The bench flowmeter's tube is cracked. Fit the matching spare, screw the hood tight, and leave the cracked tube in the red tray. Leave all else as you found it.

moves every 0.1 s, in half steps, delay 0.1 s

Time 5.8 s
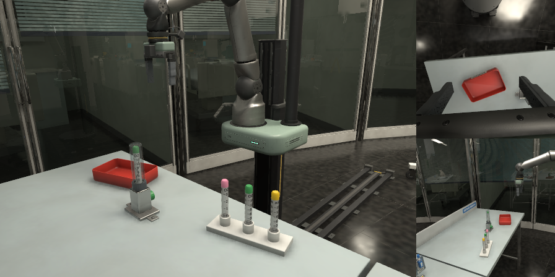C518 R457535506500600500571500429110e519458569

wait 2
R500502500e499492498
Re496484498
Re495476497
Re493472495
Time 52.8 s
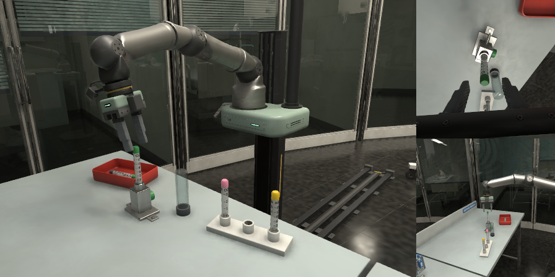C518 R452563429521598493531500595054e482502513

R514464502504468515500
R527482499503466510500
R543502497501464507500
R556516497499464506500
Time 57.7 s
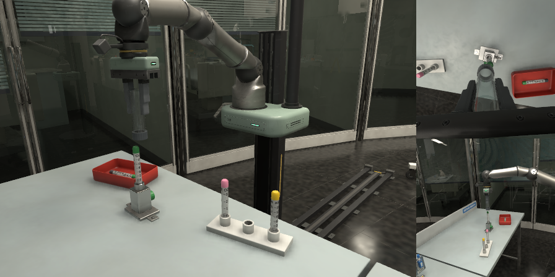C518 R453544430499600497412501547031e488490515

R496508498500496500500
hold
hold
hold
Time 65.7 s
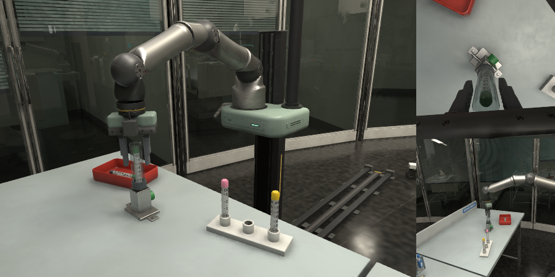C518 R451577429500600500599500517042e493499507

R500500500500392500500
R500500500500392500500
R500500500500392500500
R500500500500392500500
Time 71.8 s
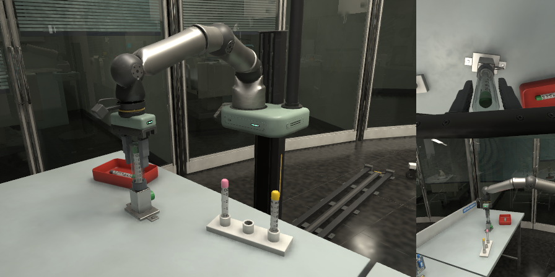C518 R451577429500600500416500554042e505502500

R500500500500434500500
R498500501500412500500
R501500502500398500500
R501500502500394500500
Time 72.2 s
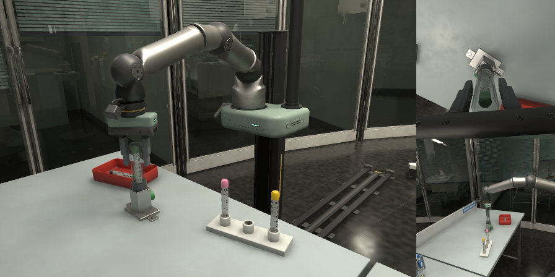C518 R450577429500600500400500502042e503501501

R500500500500392500500
R499500498502392499500
R500500500502392499500
R500500500500392500500
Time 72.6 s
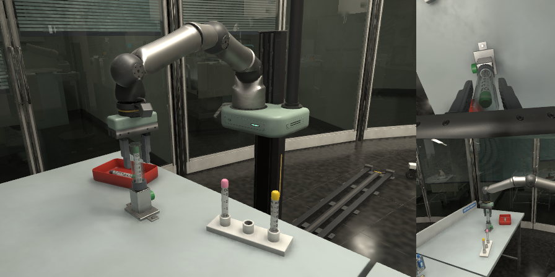C518 R451577429500600500431500428042e500500503

R500500500500394500500
R500500500500394500500
R500500500500392500500
R500498500500392500500
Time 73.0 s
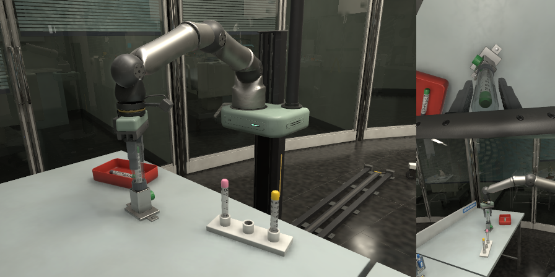C518 R451577429500600500506500400042e498499504

R500500500502392499500
R500502500502392499500
R500502500499392498500
R501500502499392498500
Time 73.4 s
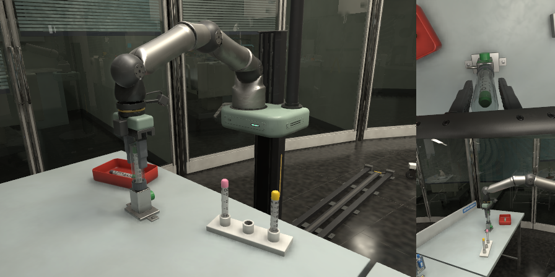C518 R451577429500600500578500438042e495499506

R501498502500392500500
R500500500500392500500
R500500500500394500500
R500500500500394500500
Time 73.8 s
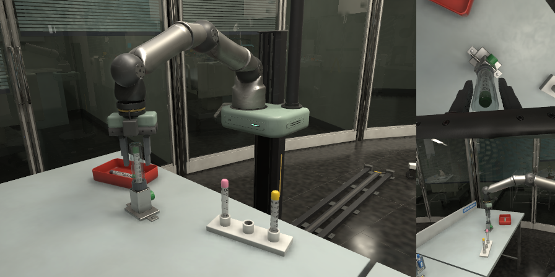C518 R451577429500600500599500516042e492499508

R502500499500392500500
R500500500500392500500
R498500501500392500500
R500500500500392500500
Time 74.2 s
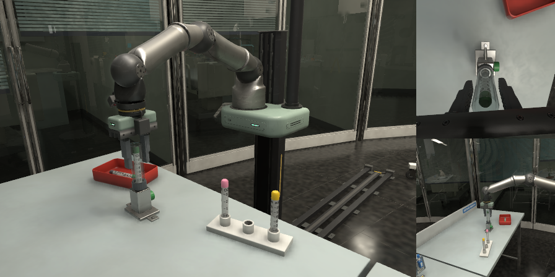C518 R451577429500600500555500583042e489500509

R499500498500392500500
R499500498500392500500
R500502500500394500500
R501502502500394500500
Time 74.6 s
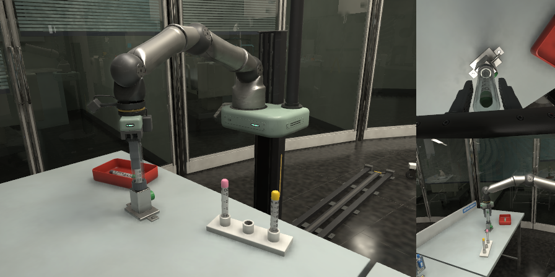C518 R451577429500600500476500597042e487501510

R500500500500396500500
R500500500500406500500
R500500500500426500500
R500500500499460498500
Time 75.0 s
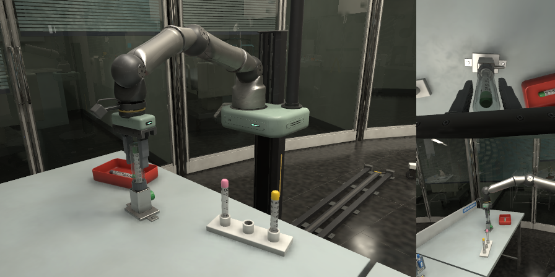C518 R451577429500600500416500555042e484502512

hold
hold
R500498500500500500479
hold
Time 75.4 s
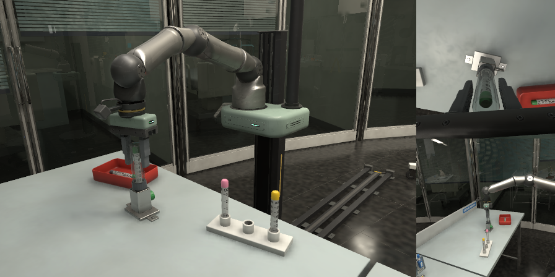C518 R451577429500600500411500545041e483502512

hold
hold
hold
R502500499500520500500
R502500499500552500500
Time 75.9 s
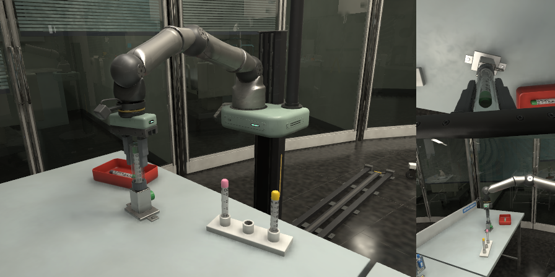C518 R451577429500600500412500547031e483502512

R502500499500580500500
R500500500500596500500
R500500500500604500500
R500500500501608502500
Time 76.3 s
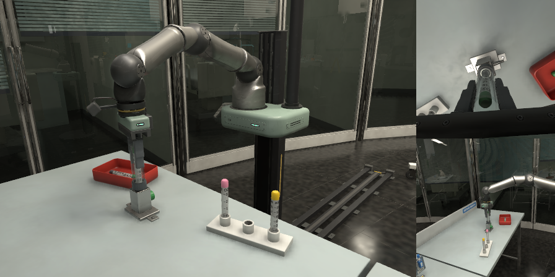C518 R451577429500600500457500590031e485501511

R502500499501608502500
R500500500500608500500
R500500500500608500500
R500500500502608499500
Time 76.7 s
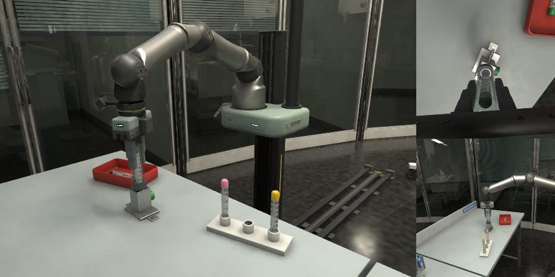C518 R451577429500600500537500593031e488500510

R500500500500608500500
R500500500500608500500
R500500500502608499500
R500500500500608500500
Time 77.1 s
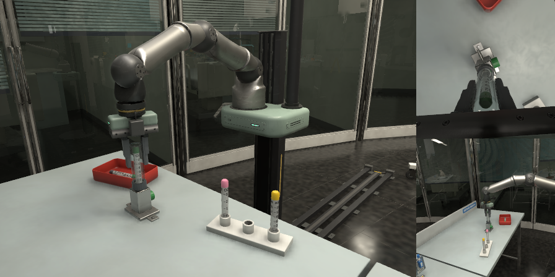C518 R451577429500600500594500535031e491499508

R500500500500608500500
R500500500500608500500
R500500500500608500500
R500500500500608500500
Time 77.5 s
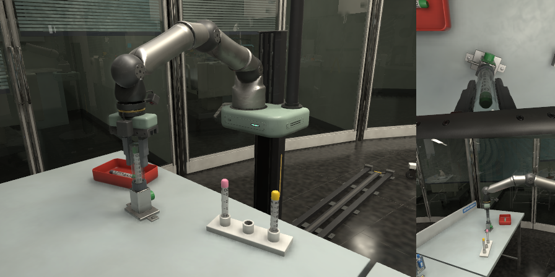C518 R451577429500600500589500454031e494499507

R500500500500608500500
R500500500500608500500
R500500500500606500500
R500500500500608500500
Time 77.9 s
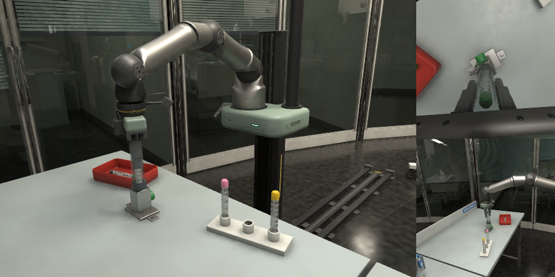C518 R451577429500600500527500404031e497499505

R500500500500608500500
R500500500500608500500
R500500500500608500500
R500500500500608500500
